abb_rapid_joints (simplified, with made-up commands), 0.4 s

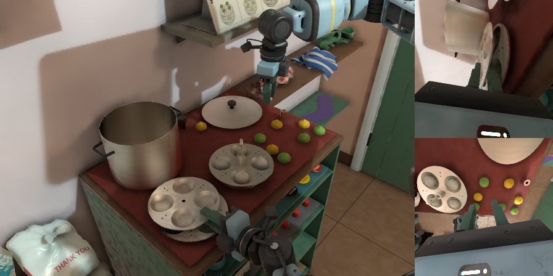R joints 113 71 -99 111 90 -85 48, 431 -383 180, 1 0 -100, -13 -99 0, 35. L joints 41 21 -67 97 -48 -38 -10, 507 -17 45, 88 -44 -17, -15 8 -99, 16. Torso joints 468. Base. Camera 304 495 699, 28 -75 -60, -95 -32 -4
T_ROB_R: MoveAbsJ [112.9,71.1,-98.7,111.2,89.7,-84.9,47.7], v10, fine, tool0;
T_ROB_R: g_MoveTo 35.5;
T_ROB_L: MoveAbsJ [41.2,20.6,-66.7,97.5,-47.6,-38.0,-9.9], v10, fine, tool0;
T_ROB_L: g_MoveTo 15.8;
Set_torso [468.0];
Set_base [0.0,0.0,0.0];

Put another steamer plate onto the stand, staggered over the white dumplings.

T_ROB_L: MoveAbsJ [39.8,20.2,-65.6,96.8,-52.9,-36.5,-6.6], v20, fine, tool0;
T_ROB_L: g_MoveTo 15.7;
